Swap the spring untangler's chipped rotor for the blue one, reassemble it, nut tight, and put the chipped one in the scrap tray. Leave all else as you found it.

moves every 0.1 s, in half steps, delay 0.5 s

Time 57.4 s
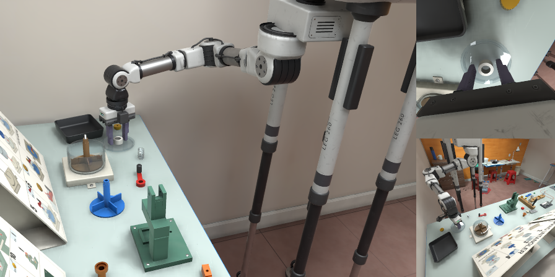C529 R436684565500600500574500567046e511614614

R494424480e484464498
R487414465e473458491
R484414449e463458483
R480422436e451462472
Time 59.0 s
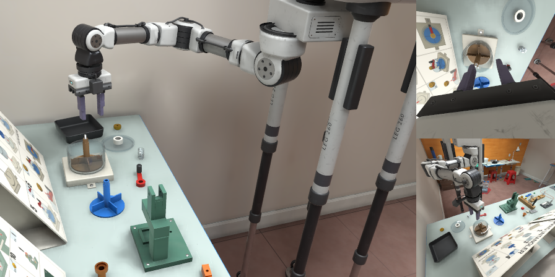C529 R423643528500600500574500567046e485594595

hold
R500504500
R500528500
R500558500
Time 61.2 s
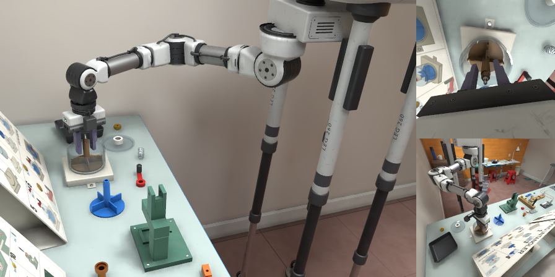C529 R421668521500600500575500567028e481606588

R500460500
R500430500e500466504
R500406500e499450503
R502394499e497442502
R501396502
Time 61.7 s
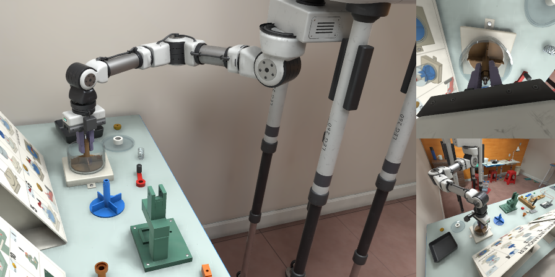C529 R421668521500600500575500567016e481605588

R496418512
R490436528
R480464558e516484521
R470480583498500501500e521486529
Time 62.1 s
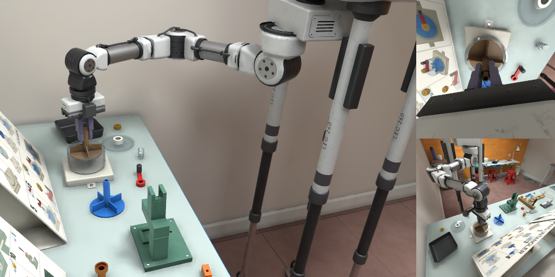C529 R420652521500600500575500567016e480596588

R465498597e527496535
R464508599e524502530
R463518598e521510525
R463524598e514510517
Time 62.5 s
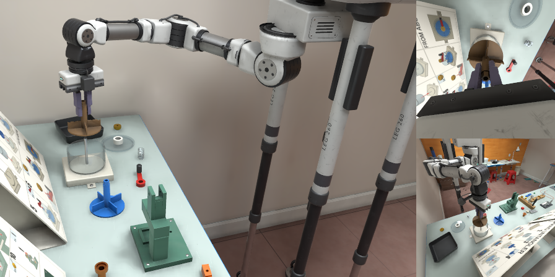C529 R420637524500600500575500567016e480591589

R466532595e513514516
R467538593e510516512
R468544590
R468552587
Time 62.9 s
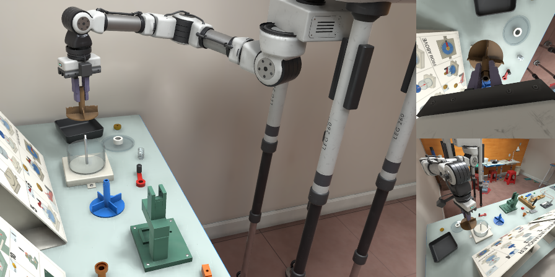C529 R412636545500600499575501567016e486590596

R472560575
R477570565
R484566541e494524494
R491554523
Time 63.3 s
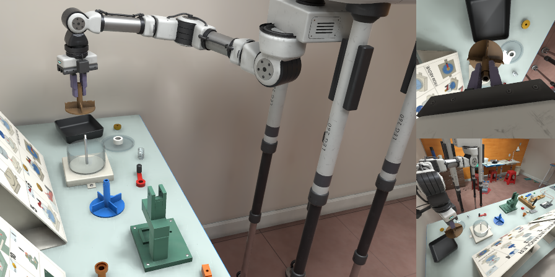C529 R405643564500600499575500567016e488594599

R497530507
hold
hold
R500498500500502500500
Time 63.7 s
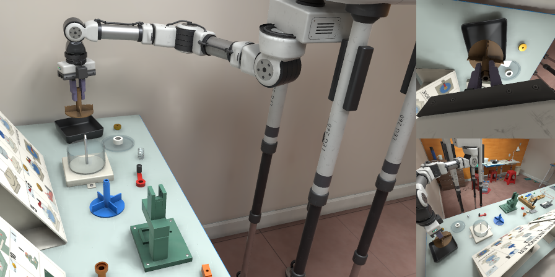C529 R401654578500600499575501567016e488599598

hold
hold
R497520499
R496542498
